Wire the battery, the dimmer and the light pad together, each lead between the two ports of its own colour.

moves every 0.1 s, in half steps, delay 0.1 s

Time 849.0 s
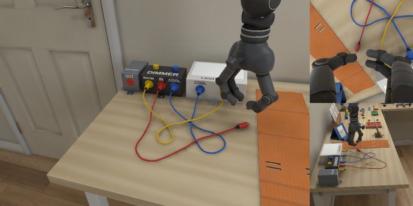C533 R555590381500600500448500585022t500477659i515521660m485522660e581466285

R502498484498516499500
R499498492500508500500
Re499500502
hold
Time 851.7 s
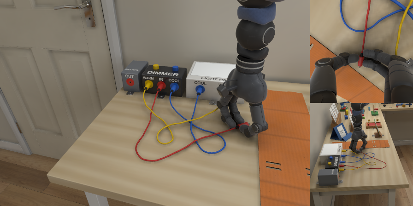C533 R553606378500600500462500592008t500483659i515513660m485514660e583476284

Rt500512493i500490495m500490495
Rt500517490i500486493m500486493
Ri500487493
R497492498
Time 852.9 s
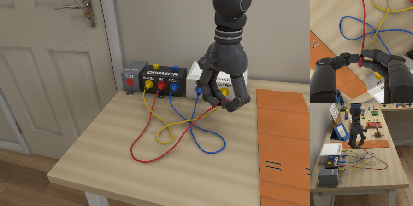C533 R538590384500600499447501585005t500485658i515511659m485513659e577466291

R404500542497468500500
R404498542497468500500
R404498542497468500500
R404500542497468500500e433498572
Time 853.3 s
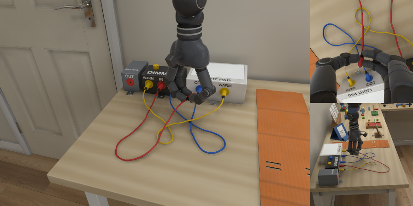C533 R518590394501600496428503570005t500485658i515511659m485513659e565465306

R404498542497468500500e427492570
R403498543498468499500
R402500541498468499500
R404500542498470499500
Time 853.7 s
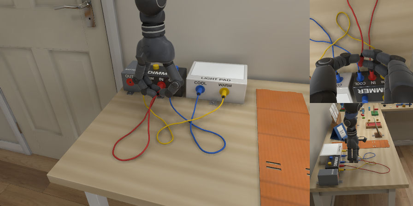C533 R497591403503600494414505550004t500485658i515511659m485513659e550463322

R404498542500472500500e418502560
R408500543500474500500e416502556
R419504546500478500500e415508553
R439514546500484500500e426520546
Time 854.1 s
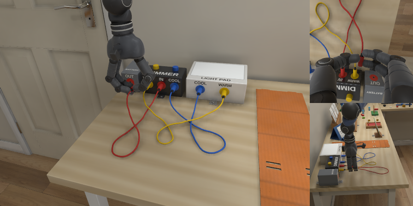C533 R477591413504600493405506531004t500485658i515511659m485513659e532463334

R464522546500490500500
R486524540500494500500
R498518532
R501510518
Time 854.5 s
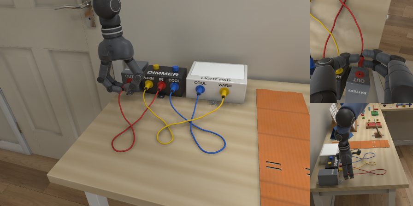C533 R470596423505600492403507524004t500485658i515511659m485513659e518467342

R499504507
R499500502
hold
hold
hold
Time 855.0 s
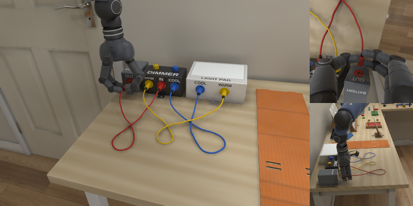C533 R471598424505600493403506524004t500485658i515511659m485513659e517469343

hold
R501498508t500517489i500486492m500485492
R504498518i500485492
R504498518t500518489m500484492
R505498514
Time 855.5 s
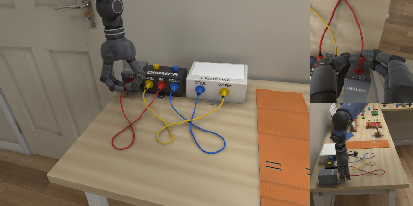C533 R471598427505600493403506524004t500486658i515511660m485513659e515470344

R503498512
R503496512
R501496511
R503498515501500498500
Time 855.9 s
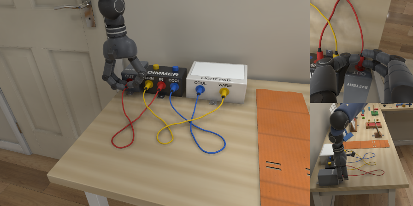C533 R472598429505600493403506524004t500486658i515511660m485513660e514470345

R505500516t500518488i500484491m500483491
R505498516
R503498515
R506496518
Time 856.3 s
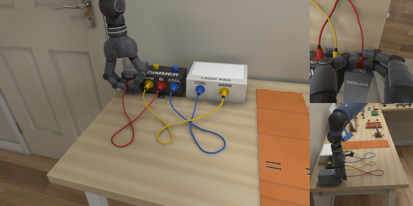C533 R473598431505600493403507524004t500486658i515511660m485513660e512471346

hold
hold
R504498508
R502498501
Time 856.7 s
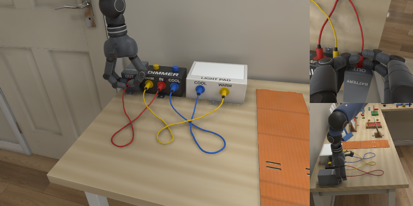C533 R473598431505600493403507524004t500486658i515511660m485513660e512471346

R500498497
R500498497
hold
hold
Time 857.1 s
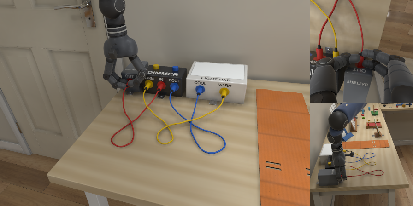C533 R473598431505600494403507524003t500486658i515511660m485513660e513471346

hold
R500498500t500515490i500487492m500486492
R500498503t500502497i500500496m500499496
Rt500488501i500515499m500513499
R500494500t500482501i500516500m500516500
R495478496t500481502i500519502m500518501
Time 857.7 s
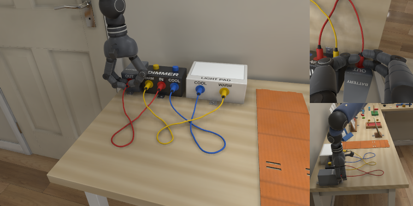C533 R473598431505600493403507524008t500484657i515513658m485515659e512471346

R491458488t500490501i500510502m500515501e502474494
R487440477507500501500t500497500i500505501m500507501e526456480
R486432466514500501500m500500501e553450465
R486436459524500501500m500497500
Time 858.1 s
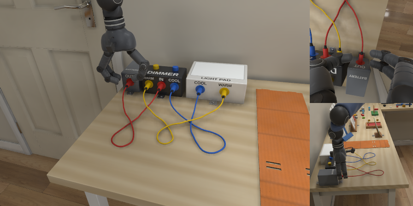C533 R472590429505600496403506524043t500467659i515530660m485534660e516464343

R486448459533500500500t500501500
R487456462534500501500
R487458465536498503500m500499500
R487460465536498503500
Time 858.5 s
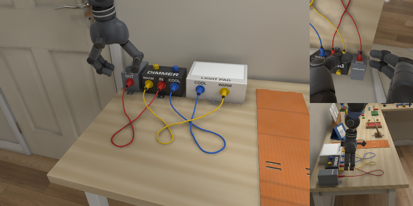C533 R469578421505598518403501525041t500468659i515530660m485531660e532455331

R485460463536500503500e555480452
R487460462534500501500
R487458462533498500500
R487464467524498501500
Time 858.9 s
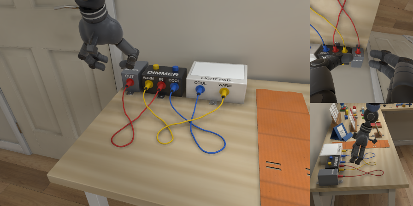C533 R467570414504590544403493523040t500468659i515530660m485531660e544449321

R490472477517500501500
R494486488
R495496496
R497498500500500500500
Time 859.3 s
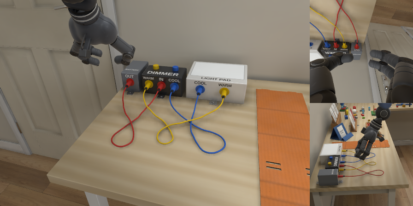C533 R465564409504583556403490522040t500468659i515530660m485531660e549447316

hold
hold
hold
hold
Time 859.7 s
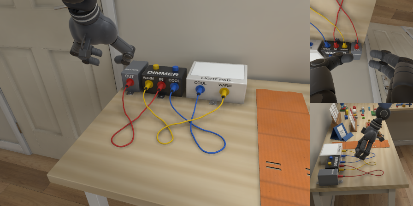C533 R465564409504583556403489522040t500468659i515530660m485531660e549447316

hold
hold
hold
hold
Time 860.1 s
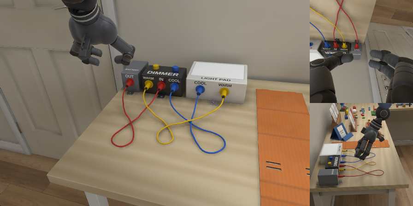C533 R465564409504583556403489522040t500468659i515530660m485531660e549447316

hold
hold
hold
hold
